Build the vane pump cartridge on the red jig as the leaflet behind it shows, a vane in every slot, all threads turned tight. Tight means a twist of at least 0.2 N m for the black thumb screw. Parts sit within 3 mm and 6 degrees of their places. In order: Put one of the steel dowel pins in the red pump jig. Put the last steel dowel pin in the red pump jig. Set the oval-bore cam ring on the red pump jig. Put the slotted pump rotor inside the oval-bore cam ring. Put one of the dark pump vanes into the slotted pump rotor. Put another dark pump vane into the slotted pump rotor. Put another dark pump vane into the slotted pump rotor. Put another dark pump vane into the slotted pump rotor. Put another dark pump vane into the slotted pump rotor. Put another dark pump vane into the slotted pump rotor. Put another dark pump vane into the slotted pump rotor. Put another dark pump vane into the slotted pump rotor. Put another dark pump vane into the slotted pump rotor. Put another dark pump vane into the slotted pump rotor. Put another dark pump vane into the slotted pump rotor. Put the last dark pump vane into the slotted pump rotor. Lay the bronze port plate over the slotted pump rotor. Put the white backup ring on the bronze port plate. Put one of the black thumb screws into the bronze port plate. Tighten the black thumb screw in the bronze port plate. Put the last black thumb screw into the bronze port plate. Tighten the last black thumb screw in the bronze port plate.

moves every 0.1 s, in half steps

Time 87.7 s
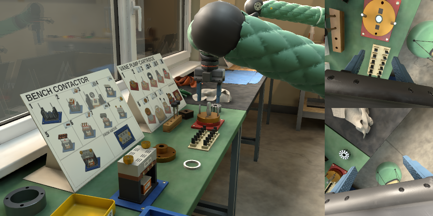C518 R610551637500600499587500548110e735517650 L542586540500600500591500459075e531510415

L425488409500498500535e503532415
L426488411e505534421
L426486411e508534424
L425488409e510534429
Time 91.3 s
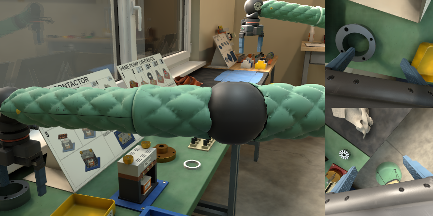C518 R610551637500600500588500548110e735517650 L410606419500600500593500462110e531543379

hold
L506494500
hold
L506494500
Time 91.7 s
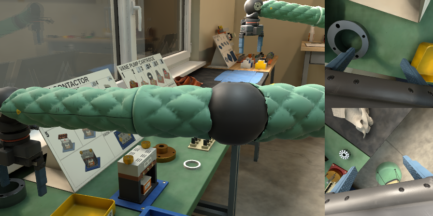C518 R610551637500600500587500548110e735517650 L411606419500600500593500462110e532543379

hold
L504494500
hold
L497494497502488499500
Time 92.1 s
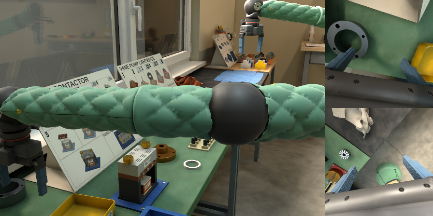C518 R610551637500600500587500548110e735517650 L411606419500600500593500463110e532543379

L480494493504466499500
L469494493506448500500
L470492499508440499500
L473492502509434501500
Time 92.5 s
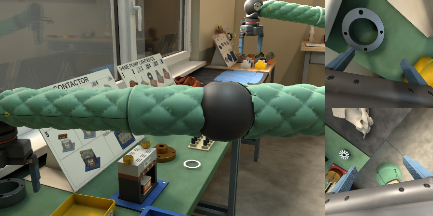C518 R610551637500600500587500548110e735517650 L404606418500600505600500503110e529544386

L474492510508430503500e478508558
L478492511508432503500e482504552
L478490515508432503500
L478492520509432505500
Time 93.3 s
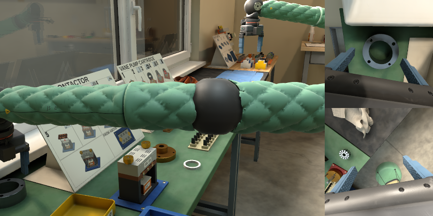C518 R610551637500600500587500548110e735517650 L394606428486599510559500581110e526545395

L501496514501490502500
hold
hold
hold
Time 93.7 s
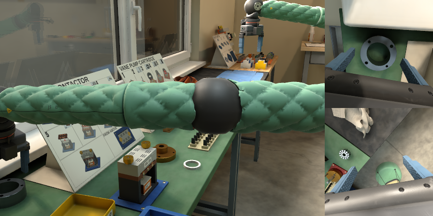C518 R610551637500600500587500548110e735517650 L393606429486598510557500582110e526544395

L504518500e489514532
L504538500
L504540500
L506534498
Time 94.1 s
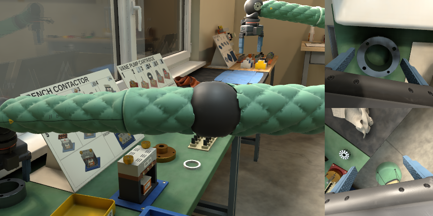C518 R610551637500600500587500548110e735517650 L393614429486599510557500582110e525547396

L506518498
hold
hold
L505494502500500500460
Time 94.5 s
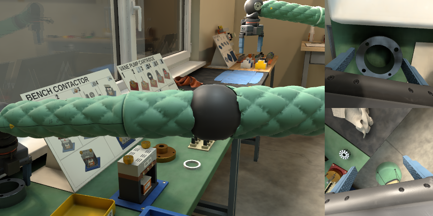C518 R610551637500600500587500548110e735517650 L394616429486598510557500582110e525548395

L504496500500500500460
L504496500500500500460
L504494499500500500490
L504494499500500500490
L504494500500500500490
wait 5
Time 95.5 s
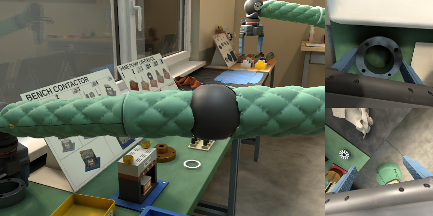C518 R610551637500600500587500548110e735517650 L394616429486599510557500582096e525548396

L505476496
L507456491
L518426476e505478491
L537400464e517462461
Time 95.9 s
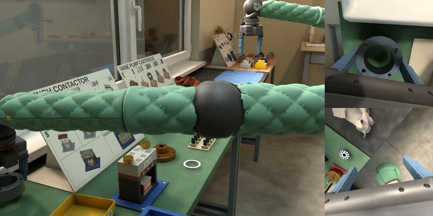C518 R610551637500600499587500548110e736517650 L395607425486599509557500582096e527545392

L558394456501502502500e529476426
L576404459500506500500
L587420470502510499500
L597426485502516499500
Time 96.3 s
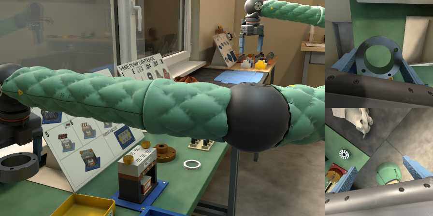C518 R610551637500600500588500548110e736517650 L412590418486598510561500579096e537541369

L605434503500522500500
L610440521500526500500
L609448541502530499500
L605456553502534499500
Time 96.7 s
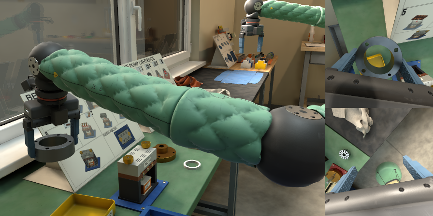C518 R610551637500600500588500548110e736517650 L434579423488598513576500565096e547546351

L599464564499538498500e513506484
L595468572499540498500e503496497
L591472578500540500500e499494503
L592476584500542500500e495490509
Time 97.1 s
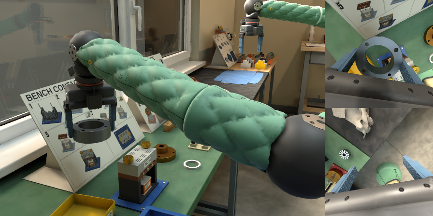C518 R610551637500600499587500548110e735517650 L455575439493599515592500540096e550548347

L587480588500542500500e491488514
L583480590502542499500e484482524
L582484592502542499500e482476526
L580484593500542500500e477472535
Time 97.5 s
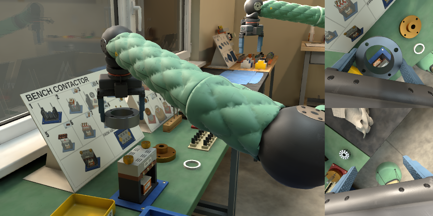C518 R610551637500600500587500548110e735517650 L472573458498599517600500510096e549546349

L578486594500542500500e475470540
L578488594500542500500e473468545
L578490594500542500500e471468550
L577490596502542499500e469462558
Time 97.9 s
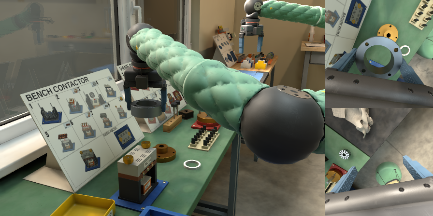C518 R610551637500600500587500548110e735517650 L488573478503599516598500479096e544540357

L573490596502540499500e468460565
L573490598500540500500e464464572
L573494596500540500500e466464576
L575496597500540500500e467464580
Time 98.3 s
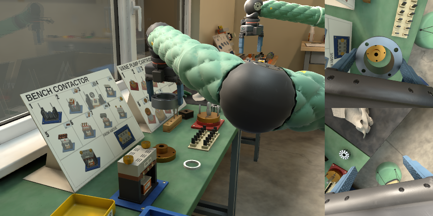C518 R610551637500600500587500548110e735517650 L503574499508599515587500450096e538533369

L572494594500538500500e469464584
L572494594502536499500e469466590
L573496596502536499500e469470596
L573498598500538500500e472470602
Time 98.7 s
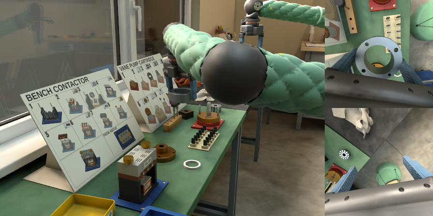C518 R610551637500600500587500548110e735517650 L519575520512599512570500428096e532526386

L572500594500536500500e475474605
L572500594500534500500e476480608
L572502594502532499500e480480613
L572504594502530499500e485480614
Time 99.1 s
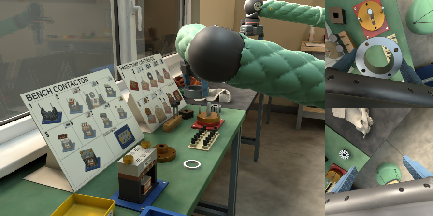C518 R610551637500600500587500548110e735517650 L534577541515599508549500413096e528521407

L569510591500528500500e487490613
L568514589500526500500e490496616
L556522575500520500500e492504600
L544528558502514499500e494512582
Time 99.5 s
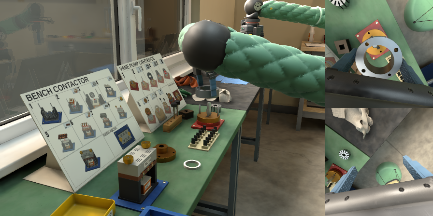C518 R610552638500600499587500548110e735517650 L547583558516599505533500406096e526519428

L526528533502506499500e495514553
L510526513e495516532
L501510502e497512519
R501496497 Le497510514
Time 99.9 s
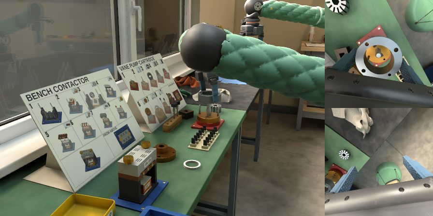C518 R610551637500600499587500548110e735517650 L549589562516599505532500405096e526520433

L501492497
hold
hold
hold
L499492496
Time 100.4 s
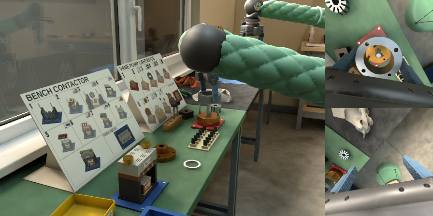C518 R610552638500600499588500548110e735517650 L549589562516599505532500405096e526521433

hold
hold
hold
L499494498
L499498498
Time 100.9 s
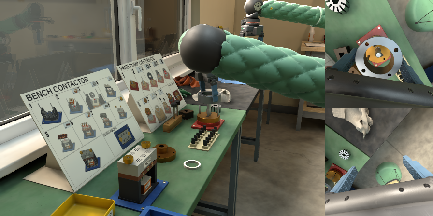C518 R610551638500600499587500548110e735517650 L549589562516599506532500405096e526521433

L501500497
L501502497
L501502497
L502502499e499504513
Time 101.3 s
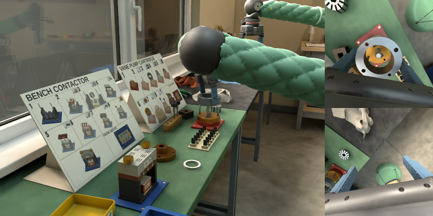C518 R610552638500600499587500548110e735517650 L548591561516599505532500405096e525522433

L502500499e500504515
L501498497e499506513
L501502497e497510514
L501502497e497512514
